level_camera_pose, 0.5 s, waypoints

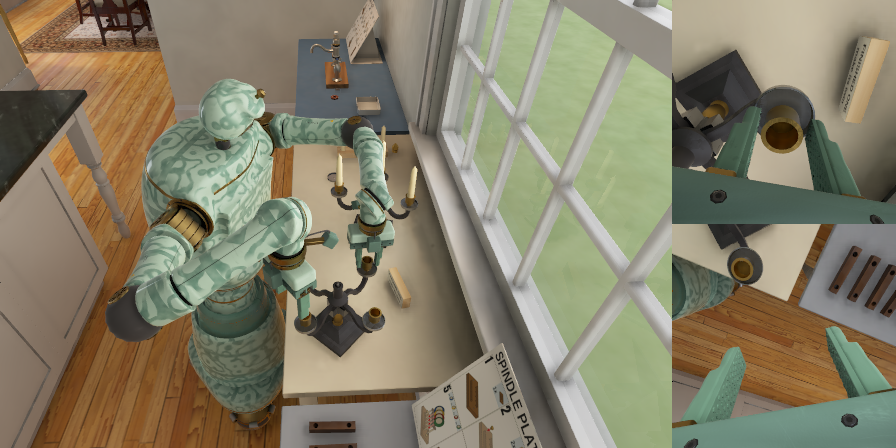R -86 685 526, -1 100 0, 62 0 -78, 69. L 87 847 775, -2 100 -2, 99 3 16, 39. Base. Camera 1023, 0 68 74, 100 0 0
R479671381499600500562500422069 L522712444498600498599503516039 B500500500

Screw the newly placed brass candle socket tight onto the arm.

L521712444498600497532503595039
